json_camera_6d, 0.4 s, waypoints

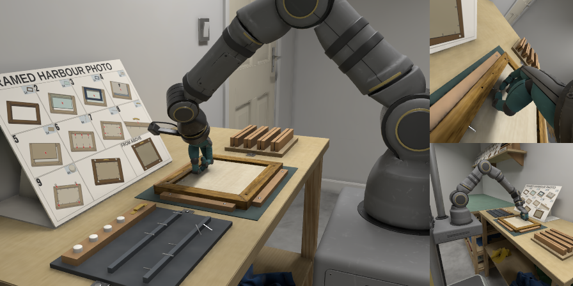R -32 72 996, 1 96 27, 41 -25 88, 2, tips 15 29 90, 15 50 91, 6 37 62. Base. Camera 352, 0 -96 -27
{"arm": {"position": [-0.032, 0.072, 0.996], "rotation": [-0.913, -0.105, 0.394, 0.407, -0.248, 0.879], "gripper": 0.002, "thumb": [0.015, 0.029, 0.090], "index": [0.015, 0.050, 0.091], "middle": [0.006, 0.037, 0.062]}, "base": [0.000, 0.000, 0.000]}

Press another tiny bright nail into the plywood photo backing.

{"arm": {"position": [-0.030, 0.073, 0.995], "rotation": [-0.913, -0.104, 0.394, 0.407, -0.246, 0.880], "gripper": 0.000, "thumb": [0.015, 0.035, 0.090], "index": [0.015, 0.045, 0.091], "middle": [0.006, 0.037, 0.062]}, "base": [0.000, 0.000, 0.000]}
